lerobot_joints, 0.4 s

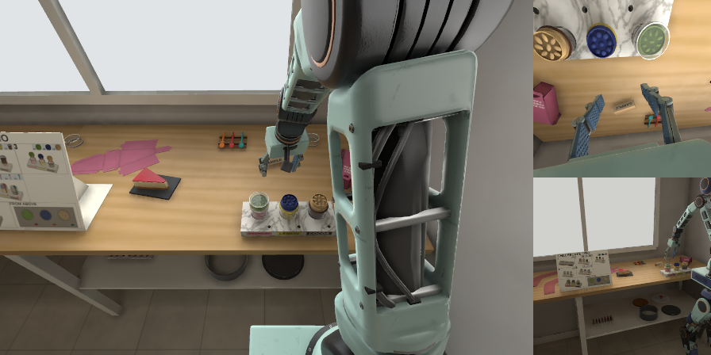R joints -27 21 -19 117 19 26 -18, 524 98 1000, 30 7 -95, -23 97 0, 82. Torso joints 400. Base. Camera -1 135 1535, 67 0 -74, 0 -100 0
{"j1.pos": -27.4, "j2.pos": 21.1, "j3.pos": -19.5, "j4.pos": 117.3, "j5.pos": 18.7, "j6.pos": 26.0, "j7.pos": -18.5, "grip.pos": 59, "t1.pos": 399.8, "forward.pos": 0.0, "left.pos": 0.0, "turn_left.pos": 0.0}

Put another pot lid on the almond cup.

{"j1.pos": -18.4, "j2.pos": 30.7, "j3.pos": -18.7, "j4.pos": 102.3, "j5.pos": 21.6, "j6.pos": 30.6, "j7.pos": -20.9, "grip.pos": 59, "t1.pos": 399.8, "forward.pos": 0.0, "left.pos": 0.0, "turn_left.pos": 0.0}
